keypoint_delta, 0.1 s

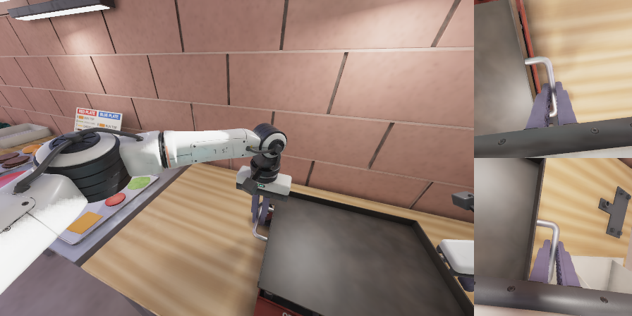R 501 403 143, 47 88 10, 85 -42 -31, 12. L 64 404 306, -1 100 0, -93 -1 36, 12. Base. Camera 1379, 0 53 85, 100 0 0

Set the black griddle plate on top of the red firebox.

R497501498510495497490505504 L499500497511500497489500506 B500500500
